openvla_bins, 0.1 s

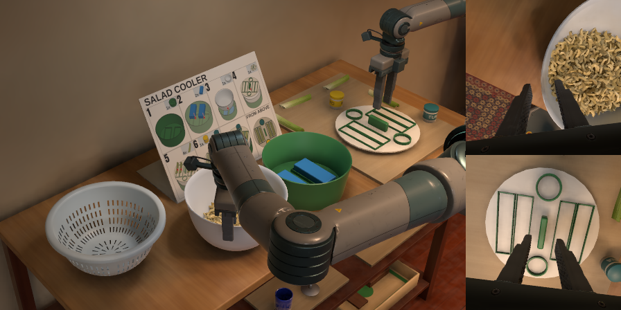R 455 -162 2018, -1 81 59, 74 -39 55, 40. L -8 169 1540, 0 70 72, 12 -71 69, 39. Base. Camera 1172, 2 -81 -59

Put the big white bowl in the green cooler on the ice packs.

128 128 128 128 128 128 80 128 133 133 128 128 128 78 128 128 128
